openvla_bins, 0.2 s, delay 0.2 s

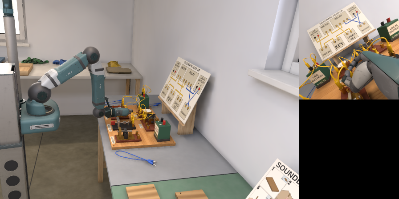R -147 73 1810, 27 -3 96, 95 14 -27, 0, tips 22 38 105, 19 54 108, 7 45 65. Base. Camera 755, 7 -94 -33

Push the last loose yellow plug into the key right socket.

129 123 126 128 128 128 1 128 129 127 128 127 127 128 128 128 128 128 128
